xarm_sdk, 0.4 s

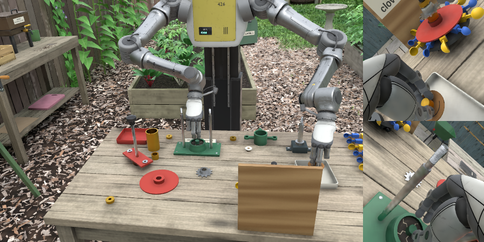R 598 2 83, 0 -4 -100, 100 10 0, 20, tips 16 32 134, 25 69 135, 7 69 135, -11 43 72. L 715 473 70, 1 3 -100, -99 17 0, 8, tips 16 -37 134, 26 -61 135, 7 -62 135, -11 -47 60. Base. Camera 1781 307 754, -86 -27 -44, -26 96 -7
right.set_servo_cartesian([598.0, 2.1, 82.6, -179.8, 2.2, 95.5])
right.set_gripper_position(168)
right.move_thumb(15.5, 32.1, 134.4)
right.move_index(25.5, 68.7, 135.4)
right.move_middle(6.7, 68.9, 135.4)
right.move_ring(-10.8, 43.4, 71.7)
left.set_servo_cartesian([715.3, 473.3, 69.6, -179.8, 2.0, -99.7])
left.set_gripper_position(69)
left.move_thumb(16.3, -36.7, 134.2)
left.move_index(26.1, -61.2, 135.1)
left.move_middle(6.8, -61.5, 135.3)
left.move_ring(-10.9, -47.0, 60.3)
base.move(0.0, 0.0, 0.0)

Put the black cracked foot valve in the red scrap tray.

right.set_servo_cartesian([597.6, 0.5, 50.4, -180.1, 2.0, 95.5])
right.set_gripper_position(167)
right.move_thumb(15.5, 31.9, 135.0)
right.move_index(25.5, 68.6, 135.9)
right.move_ring(-10.9, 43.4, 71.8)
left.set_servo_cartesian([715.3, 473.2, 69.7, -179.8, 2.0, -99.7])
left.set_gripper_position(0)
left.move_thumb(15.3, -56.7, 127.2)
left.move_index(23.6, -51.7, 131.4)
left.move_middle(6.2, -51.8, 130.6)
left.move_ring(-10.9, -47.1, 60.2)
base.move(-0.1, 0.2, 0.0)
